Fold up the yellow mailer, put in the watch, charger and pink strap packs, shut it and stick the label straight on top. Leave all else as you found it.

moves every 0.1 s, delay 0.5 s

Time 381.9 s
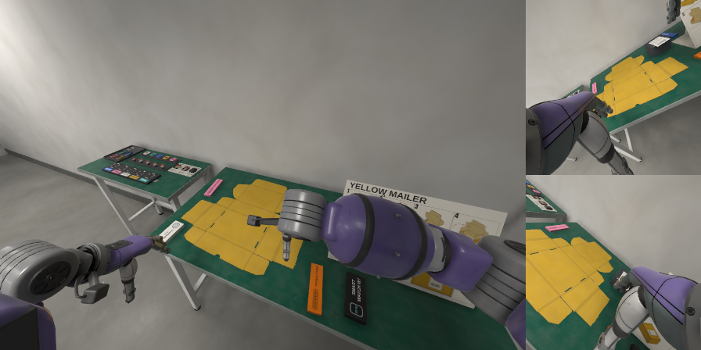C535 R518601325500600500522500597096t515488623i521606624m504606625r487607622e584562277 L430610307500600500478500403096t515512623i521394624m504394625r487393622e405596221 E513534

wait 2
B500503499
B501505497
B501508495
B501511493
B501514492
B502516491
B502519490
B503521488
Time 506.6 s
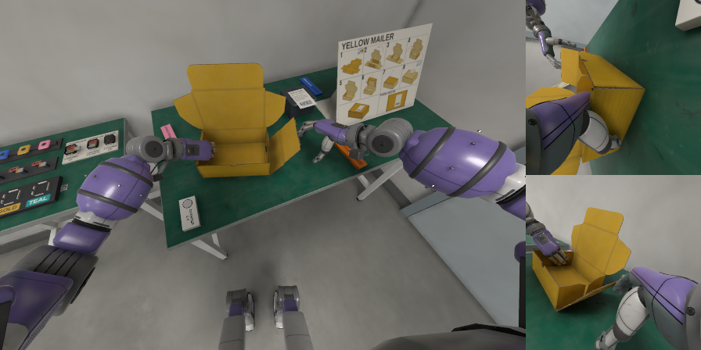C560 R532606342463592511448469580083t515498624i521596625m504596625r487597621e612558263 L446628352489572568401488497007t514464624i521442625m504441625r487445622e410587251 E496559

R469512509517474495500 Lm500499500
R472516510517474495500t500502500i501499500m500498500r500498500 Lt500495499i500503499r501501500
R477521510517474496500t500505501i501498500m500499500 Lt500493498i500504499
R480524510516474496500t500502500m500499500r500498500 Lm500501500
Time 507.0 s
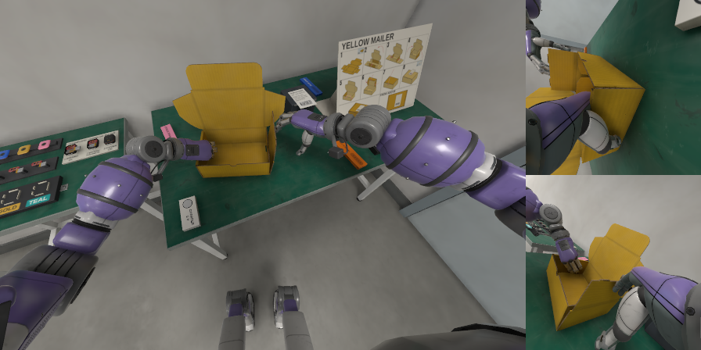C560 R515602344469592522426462556083t515498624i520595625m504596625r487597621e605561272 L446628352489572568401488497006t514463624i521442625m504442625r487445622e410587251 E496559

R486524509514477496500t500503500i500499500r500497500 Lt500494498
R490522507512482495500t500513501i500493501m500496500r500495500 Lt500495499i500503499
R495520506510487494500t501527499i500485501m500491500 Lt500496499i500502499m500499500
R497518505508491494500t502536495i500479499m500488499r500495500 Lt500497499
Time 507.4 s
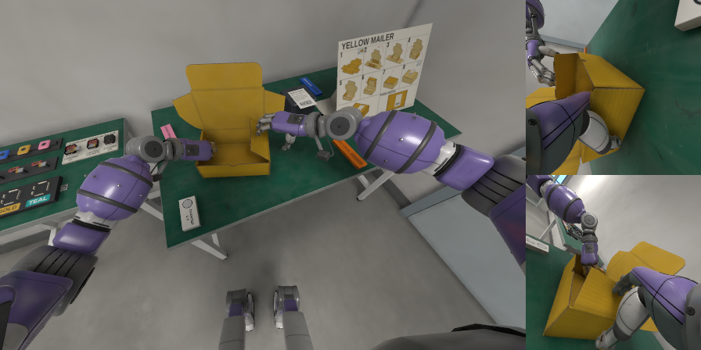C560 R505608348466589530412459522079t515499624i521593626m504595625r487595621e596563280 L446628352489572568401488497007t514464624i521442625m504441625r488445622e409587250 E496559

R500514504506495494500t502530493i500480498m500488499r500494500 Lt500498499
R498511503504497494500t499489500i500502499m500497500r500494500 Lt501497499i500501500
R497509502502499494500t499482501i501507500 Lt502493498i500503499
R497508501501501494500t500484501i501503500m500498501r500494500 Lt502488497i500505499m500502500r500501499
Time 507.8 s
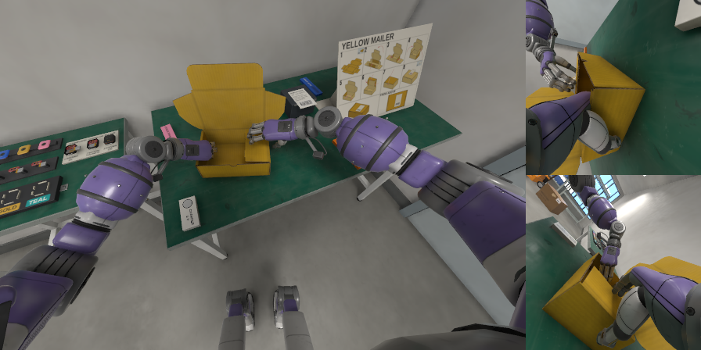C560 R500617351463586535407464488054t516517625i521584626m504589625r488590621e586571283 L447628352489572568401488497007t514464624i521442625m504442625r488445622e410587250 E496559

R500505501501502494500i501501500m500499500r500498500 Lm500502499
R501504500501502495500t500502500i500502500r500499500 Lt502489497
R501503500501502495500t500505500i500499500m500499500r500496500 Lt502491498i499503499
R501503500500502496500t500509500i500495500m500498500 Lt501494498i499502499m500499501r500499500
